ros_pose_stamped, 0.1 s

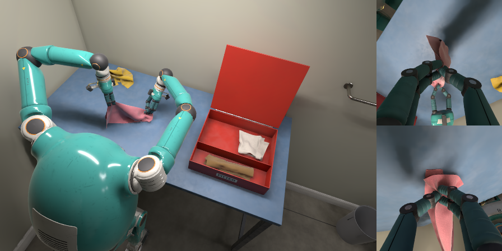R 509 7 39, -49 28 -82, -69 -70 18, 0, tips 0 -6 147, 12 5 148, -12 5 147. L 379 131 184, -3 -3 -100, 71 70 -4, 0, tips 0 8 146, 12 -3 146, -12 -3 147. Base. Camera -246 -440 1053, 59 16 -79, 35 -94 7
right_pose: {position: {x: 0.5087, y: 0.0075, z: 0.0391}, orientation: {x: -0.874, y: 0.385, z: 0.295, w: 0.028}}
right_gripper: {position: 0.0000}
right_thumb: {thumb_x: 0.0000, thumb_y: -0.0056, thumb_z: 0.1465}
right_index: {index_x: 0.0115, index_y: 0.0052, index_z: 0.1476}
right_middle: {middle_x: -0.0115, middle_y: 0.0052, middle_z: 0.1473}
left_pose: {position: {x: 0.3786, y: 0.1311, z: 0.1838}, orientation: {x: -0.386, y: -0.922, z: 0.018, w: 0.008}}
left_gripper: {position: 0.0000}
left_thumb: {thumb_x: 0.0000, thumb_y: 0.0077, thumb_z: 0.1455}
left_index: {index_x: 0.0115, index_y: -0.0029, index_z: 0.1465}
left_middle: {middle_x: -0.0115, middle_y: -0.0027, middle_z: 0.1469}
base: {forward: 0.0000, left: 0.0000, turn_left: 0.000}

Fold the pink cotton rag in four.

right_gripper: {position: 0.0001}
right_thumb: {thumb_x: 0.0000, thumb_y: 0.0122, thumb_z: 0.1371}
right_index: {index_x: 0.0115, index_y: -0.0097, index_z: 0.1403}
right_middle: {middle_x: -0.0115, middle_y: -0.0086, middle_z: 0.1409}
left_pose: {position: {x: 0.3785, y: 0.1311, z: 0.1839}, orientation: {x: -0.386, y: -0.922, z: 0.018, w: 0.008}}
left_thumb: {thumb_x: 0.0000, thumb_y: -0.0079, thumb_z: 0.1379}
left_index: {index_x: 0.0115, index_y: 0.0088, index_z: 0.1413}
left_middle: {middle_x: -0.0115, middle_y: 0.0097, middle_z: 0.1407}
base: {forward: 0.0000, left: -0.0001, turn_left: 0.000}
